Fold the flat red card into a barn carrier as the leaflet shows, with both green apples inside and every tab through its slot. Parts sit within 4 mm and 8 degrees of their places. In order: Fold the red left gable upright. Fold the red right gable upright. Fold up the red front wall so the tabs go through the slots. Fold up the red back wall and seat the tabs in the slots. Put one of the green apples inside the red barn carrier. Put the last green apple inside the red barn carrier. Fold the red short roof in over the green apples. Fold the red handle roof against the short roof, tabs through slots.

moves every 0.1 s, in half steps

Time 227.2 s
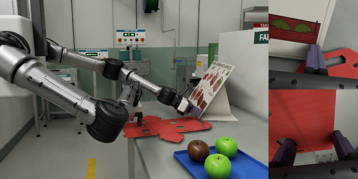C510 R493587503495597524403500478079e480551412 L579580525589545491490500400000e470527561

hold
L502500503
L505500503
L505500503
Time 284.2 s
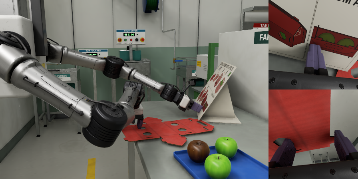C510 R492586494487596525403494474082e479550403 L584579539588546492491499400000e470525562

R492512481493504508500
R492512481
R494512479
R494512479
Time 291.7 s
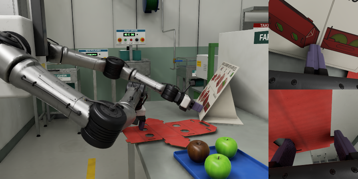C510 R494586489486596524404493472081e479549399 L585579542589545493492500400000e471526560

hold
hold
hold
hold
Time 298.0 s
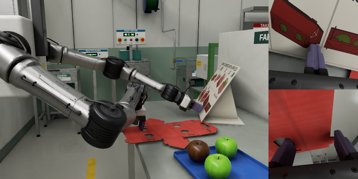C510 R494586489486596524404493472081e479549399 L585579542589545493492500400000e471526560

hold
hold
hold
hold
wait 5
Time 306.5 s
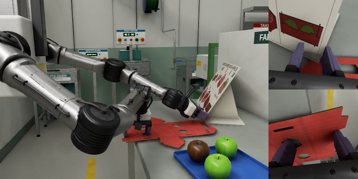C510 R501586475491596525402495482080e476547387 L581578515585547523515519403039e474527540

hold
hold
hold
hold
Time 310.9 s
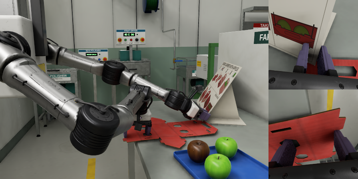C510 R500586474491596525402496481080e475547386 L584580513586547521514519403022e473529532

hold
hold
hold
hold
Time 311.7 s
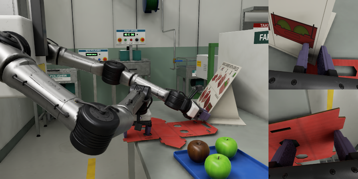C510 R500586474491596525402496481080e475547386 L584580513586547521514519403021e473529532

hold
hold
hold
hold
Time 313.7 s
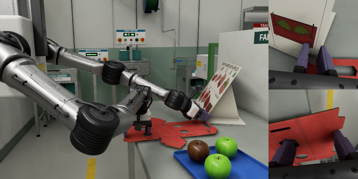C510 R500586474491596525402496481080e475547386 L584580513586547521514519403021e473529532

hold
hold
hold
hold
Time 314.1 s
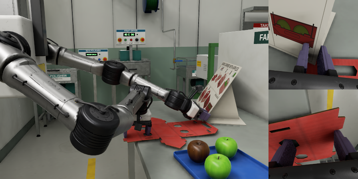C510 R500586474491596525402496481080e475547386 L584580513586547521514519403021e473529532

hold
hold
hold
hold
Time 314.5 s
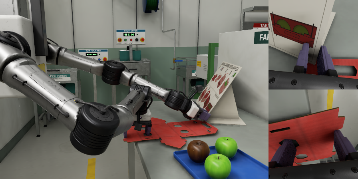C510 R500586474491596525402496481080e475547386 L584580513586547521513519403021e473529532

hold
hold
hold
L500502500
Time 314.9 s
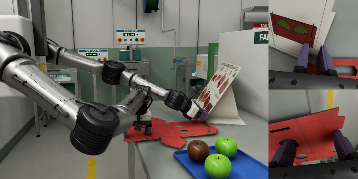C510 R500586474491596525402496481080e475547386 L584580513586547521513519403021e473529532

hold
hold
hold
hold
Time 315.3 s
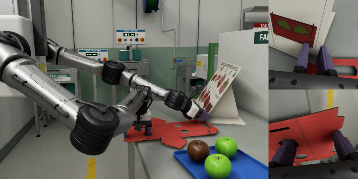C510 R500586474491596525402496481080e475547386 L584580513586547521514519403021e473529532

hold
hold
hold
hold
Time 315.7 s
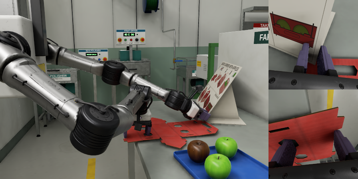C510 R500586474491596525402496481080e475547386 L584580513586547521514519403021e473529532

hold
hold
R494508499498504504500
R492508503498508504500
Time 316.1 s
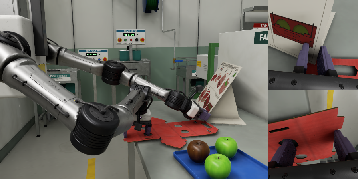C510 R500586474491596525402495481080e476547386 L584580513586547521514519403021e473529532

R491508507498508504500
R489508509498508504500
R486508511499506506500
R484508512501506504500
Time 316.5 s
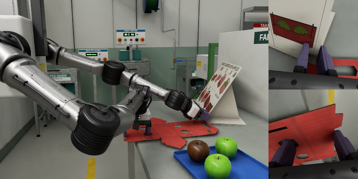C510 R500586475492597524401495487081e476548387 L584580513586547521514519403021e473529532

R483508511 L497502502
R483508508501500507500 L498502504
R484508502 L499502506
R483508501 L501502507
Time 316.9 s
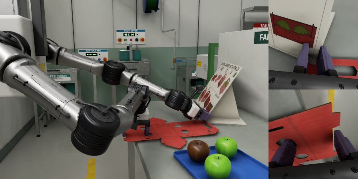C510 R499586476492597525401495490081e475548387 L584580513586547521513519403021e473529532

R482508499501498507500
R482508499 L500504510
R480508498 L501502512
R479508496499500508500 L503502513
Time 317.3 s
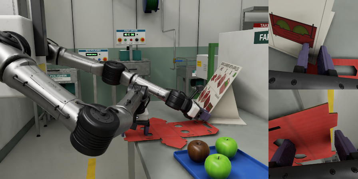C510 R498586476492596525401495488083e475549387 L584580513586547521513519403021e473529531

R476508496 L504502515
L505502516
R478510495497502510506 L505502516502498499500
hold
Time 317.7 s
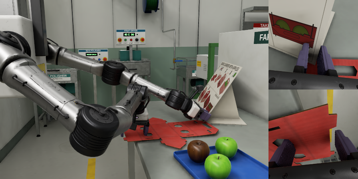C510 R498586476491596526401494487084e475549387 L584580513585548521513519403021e473529531

hold
R479510493496502508500
hold
hold
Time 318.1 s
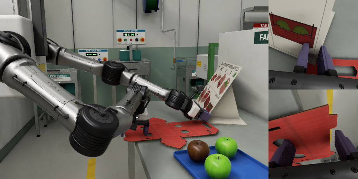C510 R498586476491596526401494487083e475549386 L584580513585548521513518403021e473529530

hold
hold
hold
hold
hold
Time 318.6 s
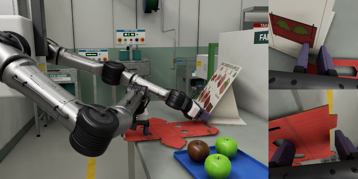C510 R498586476491596526401494487083e475549386 L584580513585548521513518403021e473529530

hold
hold
hold
hold
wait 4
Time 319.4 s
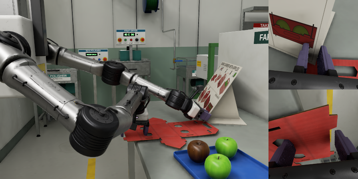C510 R498586476491596526401494487083e475549386 L584580513585548521513518403021e473529530

R478510495
L505502519
hold
R476510496 L503502520
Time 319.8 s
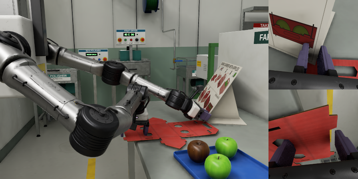C510 R498586476491596526401494487084e475549386 L584580513585548521513518403021e473529531

hold
L503502520502498499500
R476510496
R475510497 L505502522
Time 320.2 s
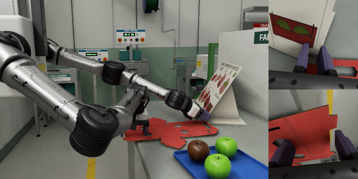C510 R497586476491596526401494487084e475549386 L584580513585548521514518403021e473529531

hold
R473510495 L503502523
hold
L506502523503496498500
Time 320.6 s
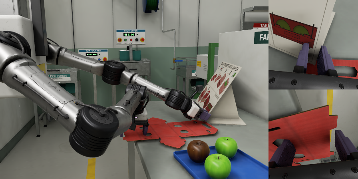C510 R497586476491596526401495487084e475549386 L584580513585548521514518403021e473529532

R476510496 L506502523
R473510495
L504502525
L504502525502498499500
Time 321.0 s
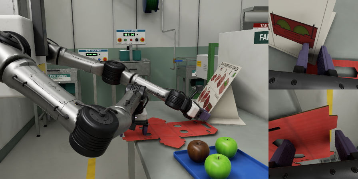C510 R497586476491596526401495487084e475549386 L584580513585548522514518403021e473529532

R473510495
hold
hold
hold
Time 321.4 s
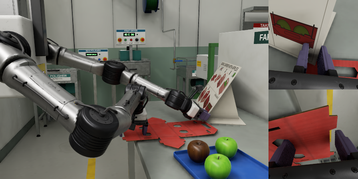C510 R497586476491596526401495487084e475549386 L584580513585548522514518403021e473529533

hold
hold
hold
hold
hold
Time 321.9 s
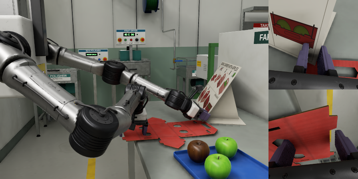C510 R497586476491596526401495487084e475549387 L584580513585548522514518403021e473529533

hold
hold
hold
hold
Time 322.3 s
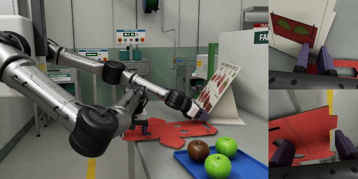C510 R496586476491596526401495487084e475549386 L584580513585548522514518403021e473529533

hold
L507502525
hold
R475510497
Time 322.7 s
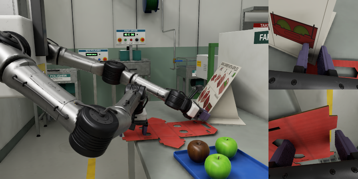C510 R496586476491596526401495487084e475549387 L584580513585548522514518403021e473529533

hold
L507502525
R475510497 L505502526
L507502528
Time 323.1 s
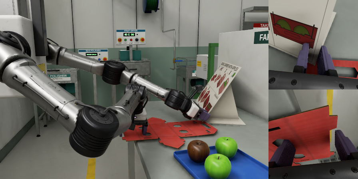C510 R496586476491596526401495487084e475549387 L583580513585548522514518403021e473529533

R475510497 L508502527502496499500
R475510497 L508502527
R473510498
L507502528
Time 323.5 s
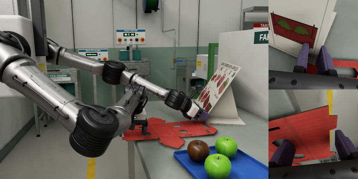C510 R496586477491596526401495487084e475549387 L583580514585548522515519403021e473529533

hold
hold
R473510498 L508502529
hold
hold
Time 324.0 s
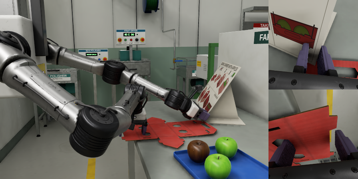C510 R496586477491596526401495487084e475549387 L583580514585548522515518403022e473529534

R475510497
hold
hold
hold
R475510497
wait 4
L509502531
R474510500496504511500
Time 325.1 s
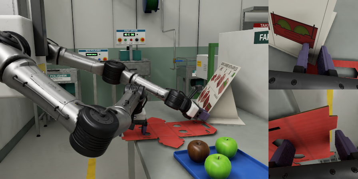C510 R496586477491596526401495487084e475549387 L583580514585548522515518403022e473529534

hold
hold
L509502531
R473510498 L509502531502498499500
hold
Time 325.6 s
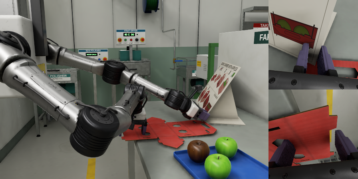C510 R496586477491596526401494487084e475549388 L583580514585548522514518403022e473528535

R474510500497504510500 L510502533
hold
hold
R475510497 L510502533
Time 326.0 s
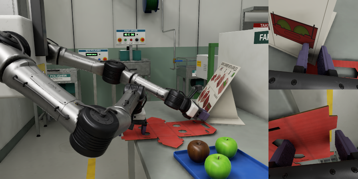C510 R495586478492596527401495488084e475550388 L583580514585548521514518403022e473528535

hold
hold
R473510498 L510502533
hold
R474510500
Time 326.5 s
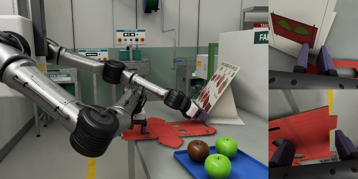C510 R495586478492596527401495488084e475550388 L583580514585548521514518403022e473528535

L510502533
hold
L510502533502498499500
hold
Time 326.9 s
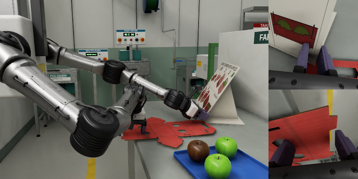C510 R495586478492596527401495488084e475550388 L583580515585548521514518403022e473528536

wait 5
L512502531
R475510497
hold
L513502533
R476510499
hold
hold
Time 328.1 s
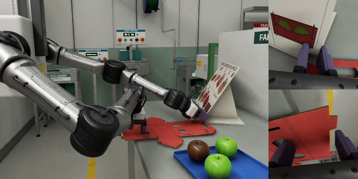C510 R495586478492596527401495488084e475550388 L583580515585548521513518403022e473528536

R476510499496504511500 L512502534
hold
R474510500
L514502534
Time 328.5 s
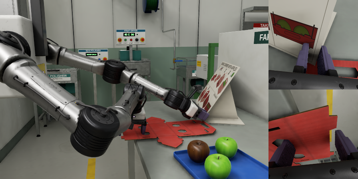C510 R495586479491596526401495488084e475550389 L583580515585548521513518403022e473528537

hold
R475510497495504509500
R476510499 L513502536
hold
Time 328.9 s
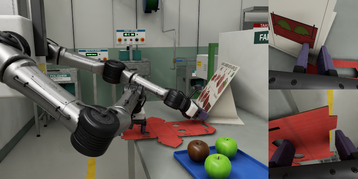C510 R495586479492596526401495488085e475550389 L583580515585548521513518403022e473528537

hold
R475508497
hold
hold
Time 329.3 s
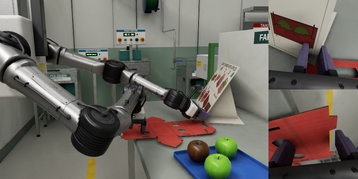C510 R495586480491596526401495488085e475550389 L583580516585548521513519403022e473528537

L513502533
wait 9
R477508493
hold
L513502533502498499500
hold
hold
hold
R477508490
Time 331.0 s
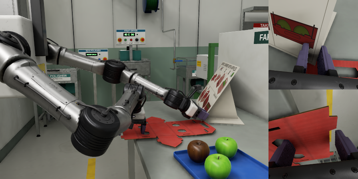C510 R495586480491596526401495488085e475550389 L583580516585548520513518403022e473528537

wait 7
R477508490
hold
hold
R479508489
hold
R477508487
hold
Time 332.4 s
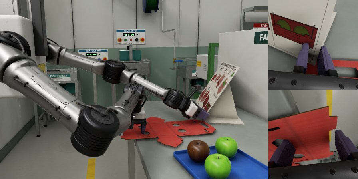C510 R495586479491596527401495487085e475550389 L583580516585548520513518403022e473528538

L514502530
hold
hold
hold
hold
R476508489
hold
R477508487
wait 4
R476508489
hold
hold
R476508489
hold
R476508489495504509500
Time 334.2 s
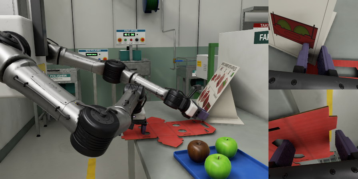C510 R495586479491596527401495487085e475550388 L583580516585548520513518403022e473528538

hold
R476508489
hold
R476508489
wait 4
R476508489
hold
hold
hold
R477508487 L514502530503498498500
